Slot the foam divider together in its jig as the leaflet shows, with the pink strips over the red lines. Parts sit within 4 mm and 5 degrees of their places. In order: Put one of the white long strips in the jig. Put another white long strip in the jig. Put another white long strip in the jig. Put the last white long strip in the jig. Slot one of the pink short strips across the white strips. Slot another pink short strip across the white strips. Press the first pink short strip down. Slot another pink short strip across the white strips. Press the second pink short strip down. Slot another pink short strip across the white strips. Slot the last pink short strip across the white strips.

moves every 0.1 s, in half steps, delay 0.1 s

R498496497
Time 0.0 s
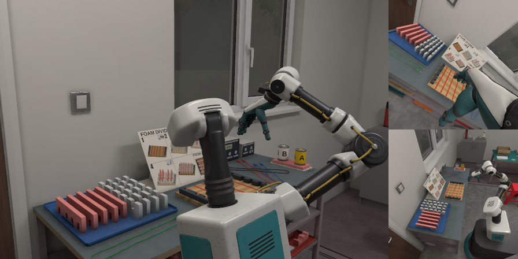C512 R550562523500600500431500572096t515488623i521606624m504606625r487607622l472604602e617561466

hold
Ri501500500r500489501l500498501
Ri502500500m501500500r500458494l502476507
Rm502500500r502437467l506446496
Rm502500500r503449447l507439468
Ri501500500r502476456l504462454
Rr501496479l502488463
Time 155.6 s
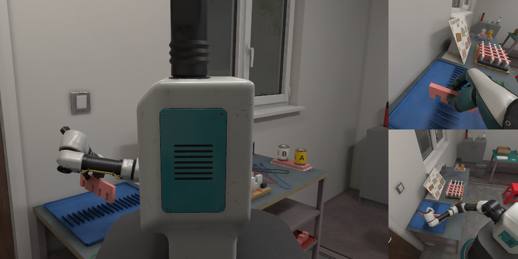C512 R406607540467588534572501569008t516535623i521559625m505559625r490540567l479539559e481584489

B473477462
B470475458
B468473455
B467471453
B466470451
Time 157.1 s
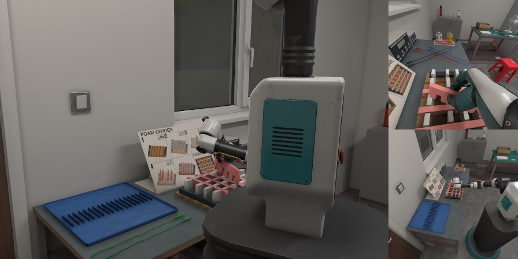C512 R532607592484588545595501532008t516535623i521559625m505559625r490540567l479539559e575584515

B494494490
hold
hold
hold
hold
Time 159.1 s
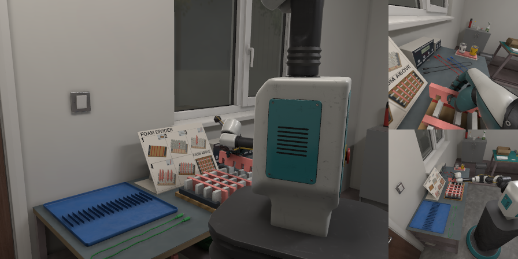C512 R542607617473588539575494566008t516535623i521559625m505559625r490540567l479539559e591573521

hold
hold
hold
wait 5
R509500496499500498500
R519506492499502498500
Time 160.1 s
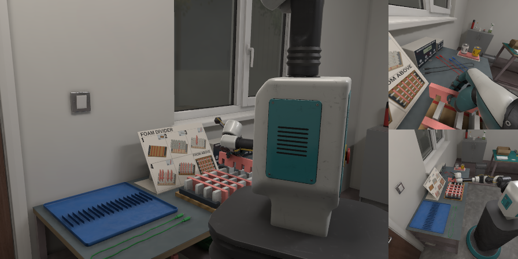C512 R542608618473588539573493568008t516535623i521559625m505559625r490540567l479539559e591573521

R520520494499502498500
R513534494
R505542497
R501546497
R499546498
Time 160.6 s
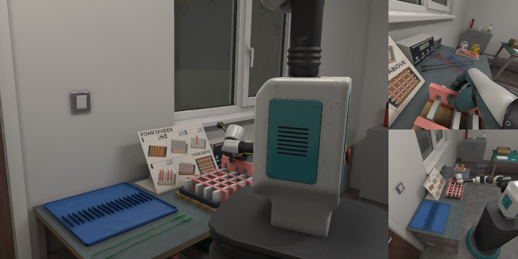C512 R545615617474589538574493567008t516535623i521559625m505559625r490540567l479539559e592574520

R499546498
R501542497
R501536497
R501520497502500499500
hold
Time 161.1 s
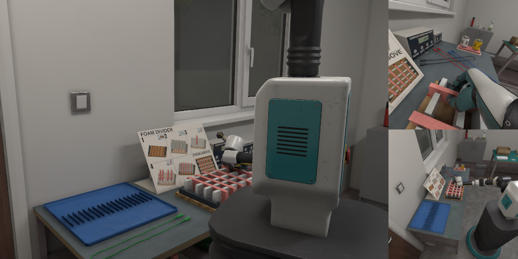C512 R545626618474589538574493567008t516535623i521559625m505559625r490540567l479539559e587581516

hold
hold
Rt498492500i500507500m500509500
Rt498487500i499507500m501508499
Rt498484499i499507500m501508499
Rt499494500i500505500m500503500
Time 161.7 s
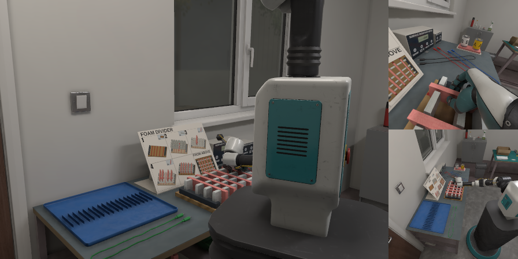C512 R545627618474589539574492567023t514527623i520565625m505566624r490540567l479539559e587582516

Rt500502501i501501500m499500501
Rt500506501i501499500
Rt500505501
hold
hold
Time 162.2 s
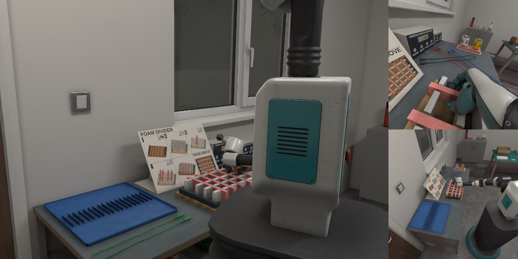C512 R545627618474589539574492567024t514527624i521566625m504567625r490540567l479539559e587582516

hold
R499472498t501492500i503507500m502507500
R498446494t501489500i503511500m502510500
R487420473
R473414448
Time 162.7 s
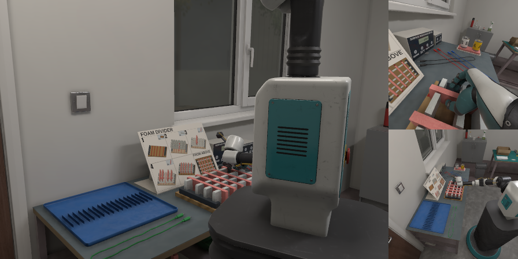C512 R545623618474588539574492567035t515522624i523572625m506572625r490540567l479539559e589580517

R463416429502500499500m500502500
R461424425
R464446435
R471464449500500500500
R483484470
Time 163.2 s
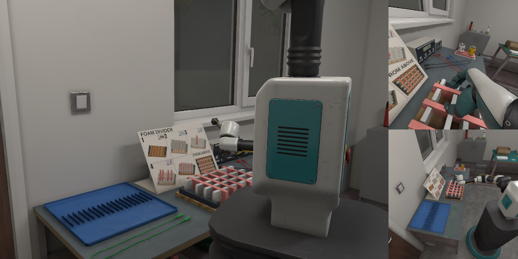C512 R538605603475588540574491567045t515517624i524577625m506577625r490540567l479539559e597571520

hold
hold
hold
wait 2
R496494498
hold
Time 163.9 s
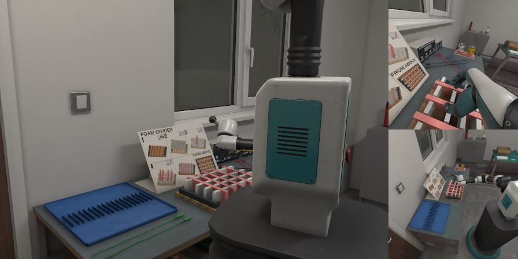C512 R536604600475588540574491567045t515517624i524577625m506577625r490540567l479539559e597572520

hold
hold
hold
hold
hold
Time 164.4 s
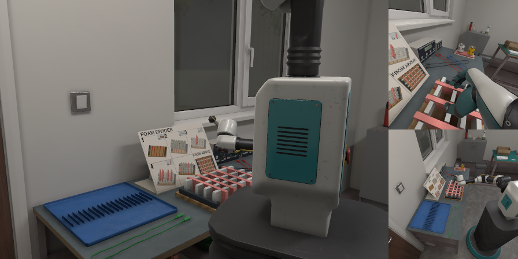C512 R535604600475588540574491567045t515517624i524577625m506577625r490540567l479539559e596572519

hold
hold
hold
hold
hold
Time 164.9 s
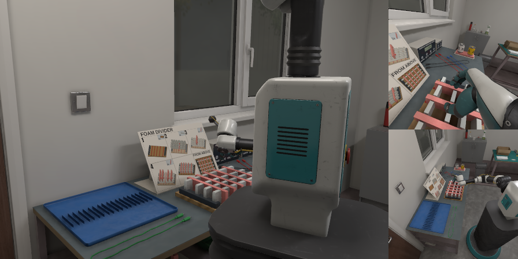C512 R535604600475588540574491567045t515517624i524577625m506577625r490540567l479539559e596572519

done
